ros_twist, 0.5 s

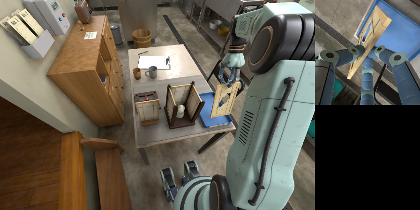R 379 -268 283, -41 3 -91, 91 -7 -41, 1, tips 0 -13 146, 5 3 146, -5 3 145. Base. Camera 50 192 707, 56 -15 -81, -26 -97 0

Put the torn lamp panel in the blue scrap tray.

twist: {linear: {x: 0.016, y: -0.009, z: -0.068}, angular: {x: 0.01, y: 0.09, z: 0.00}}
gripper: {position: 0.008}
thumb: {thumb_x: 0.000, thumb_y: 0.000, thumb_z: 0.000}
index: {index_x: 0.000, index_y: 0.000, index_z: 0.000}
middle: {middle_x: 0.000, middle_y: 0.000, middle_z: 0.000}
cmd_vel: {linear: {x: 0.000, y: 0.000}, angular: {z: 0.000}}
